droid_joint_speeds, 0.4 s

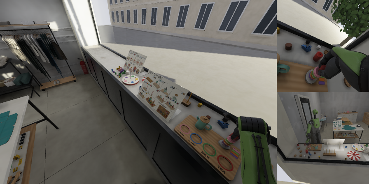R joints 26 30 97 -99 47, 554 -414 131, 0 0 -100, 57 -82 0, 8, tips 15 34 124, 24 55 125, 6 59 125, -10 43 56. Torso joints 822. Base. Camera 131 29 672, 73 26 -63, 34 -94 0

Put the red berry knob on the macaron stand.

[-0.04, -0.01, -0.04, 0.08, 0.00, 1.00, 0.000, 0.000, 0.000, 0.000, 0.000, 0.000, 0.000, 0.000, 0.000, 0.000, 0.000, 0.000, 0.000, 0.000, 0.000, 0.000]
